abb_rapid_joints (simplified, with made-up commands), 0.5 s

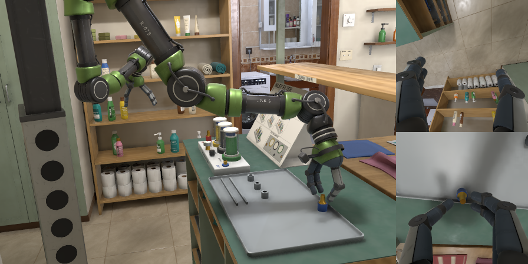R joints 30 23 61 -35 -70 -108, 529 -536 918, 0 6 -100, 7 100 6, 31, tips 0 -25 145, 12 24 146, -12 23 146. L joints 32 -6 119 -41 -113 -83, 344 460 1051, 17 10 -98, -78 62 -7, 126, tips 0 75 145, 12 -74 147, -12 -74 147. Torso joints 806. Base. Camera -161 -1171 1345, 43 86 -26, 89 -46 -5
T_ROB_R: MoveAbsJ [29.6,23.3,60.8,-35.1,-70.2,-107.6], v10, fine, tool0;
T_ROB_R: g_MoveTo 31.1;
T_ROB_R: Set_thumb [0.0,-24.6,145.4];
T_ROB_R: Set_index [11.5,23.9,146.4];
T_ROB_R: Set_middle [-11.5,23.3,146.3];
T_ROB_L: MoveAbsJ [31.8,-5.5,119.5,-40.6,-112.7,-82.6], v10, fine, tool0;
T_ROB_L: g_MoveTo 126.1;
T_ROB_L: Set_thumb [0.0,75.2,145.4];
T_ROB_L: Set_index [11.5,-74.1,146.5];
T_ROB_L: Set_middle [-11.5,-74.1,146.5];
Set_torso [806.2];
Set_base [0.0,0.0,0.0];

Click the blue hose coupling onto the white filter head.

T_ROB_R: MoveAbsJ [29.6,24.0,57.1,-35.8,-67.8,-105.7], v30, fine, tool0;
T_ROB_R: Set_thumb [0.0,-24.5,145.1];
T_ROB_R: Set_index [11.5,24.0,146.3];
T_ROB_R: Set_middle [-11.5,23.6,146.3];
Set_base [-0.2,-0.1,0.0];
